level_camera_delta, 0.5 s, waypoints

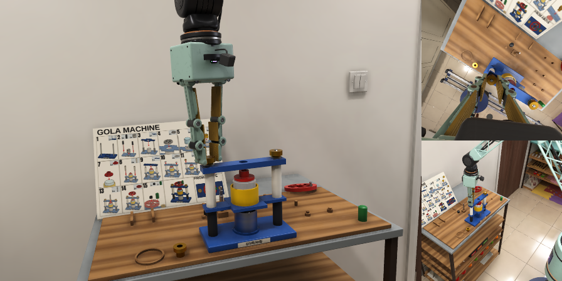R -15 155 714, 0 100 0, 78 0 62, 30. Base. Camera 1270, -1 18 98, 100 6 0

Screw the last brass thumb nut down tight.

R501500499500593500491 B500500500
